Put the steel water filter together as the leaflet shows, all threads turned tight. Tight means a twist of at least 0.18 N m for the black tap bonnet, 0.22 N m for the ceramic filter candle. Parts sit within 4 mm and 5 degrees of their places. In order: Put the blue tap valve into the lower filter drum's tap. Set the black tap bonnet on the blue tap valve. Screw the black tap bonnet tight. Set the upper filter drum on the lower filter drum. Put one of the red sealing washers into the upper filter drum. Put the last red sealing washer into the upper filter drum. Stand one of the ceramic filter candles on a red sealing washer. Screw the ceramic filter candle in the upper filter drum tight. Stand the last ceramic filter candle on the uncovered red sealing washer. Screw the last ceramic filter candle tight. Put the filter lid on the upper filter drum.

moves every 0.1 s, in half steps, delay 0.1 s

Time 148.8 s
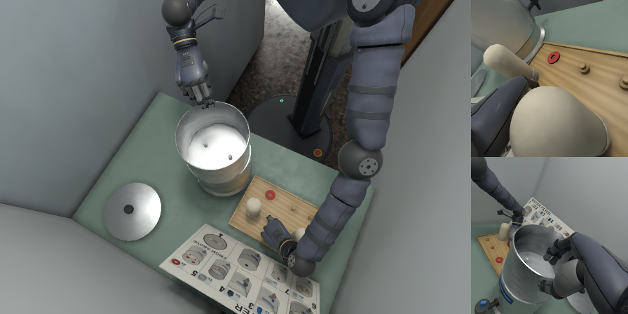C569 R467662357523593471504470405032t515523624i523570626m506570625r490540566l479540559e454662463 L516746275500600500556500417018t517477607i517431608m506456565r490458558l478459552e557652306

L500484500
L500480500
L500478500
L500486500
hold
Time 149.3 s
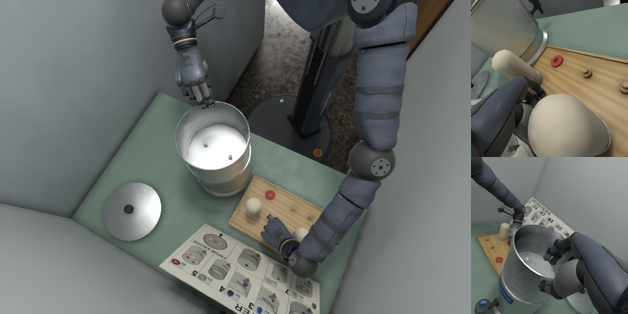C569 R467662357523593471504470405032t515523624i523570626m506570625r490540566l479540559e454662463 L516741274500600500556500417018t517476607i517431608m506456565r490458557l478459552e563650305

hold
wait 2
R500496500 L500496500e502488496
R500484500e502484499 L500484500e504478495
R500466500e500470500 L502466499e504466499
R501452502e499458498 L501452502e509458498
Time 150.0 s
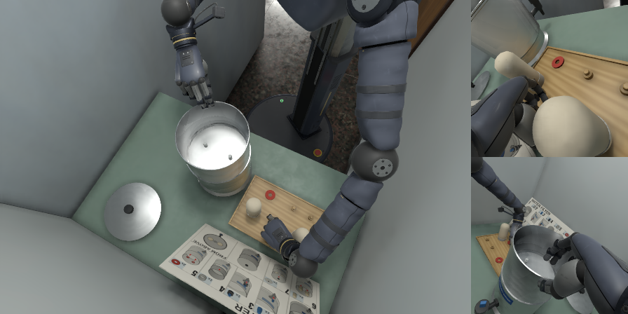C569 R467660356523593471504470405032t515523624i523570626m506570625r490540566l479540559e454661463 L516740275500600500556500417018t517476607i517431608m506456565r490458557l478459552e563648304

R501448502e498454497 L501448502e512454499
R501452502e498456497 L500452500e507456499
R500460500e500460500 L500460500e500460500
R497462500e501460502 L500462500e500460500
R498462501e501460502 L500462500e500460500
